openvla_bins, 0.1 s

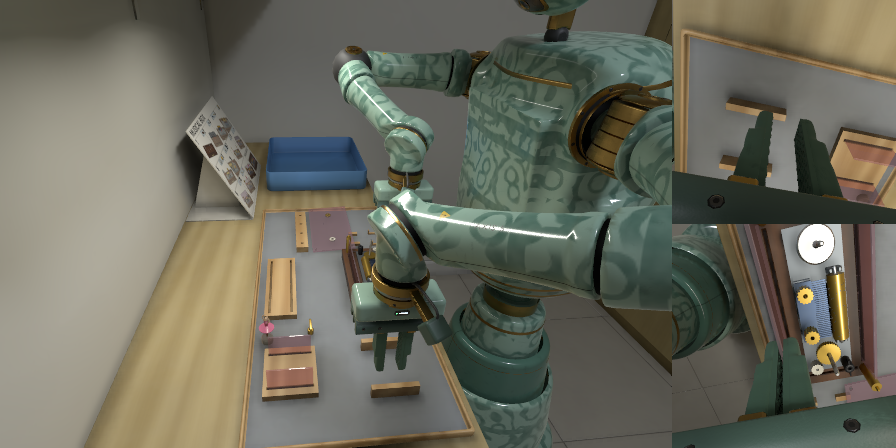R 133 25 850, -3 87 49, -99 3 -11, 2. L 75 189 554, -2 87 49, -99 4 -10, 20. Base. Camera 570, 3 -87 -49

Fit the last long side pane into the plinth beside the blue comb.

128 133 130 128 128 128 0 128 128 128 128 128 128 46 128 128 128
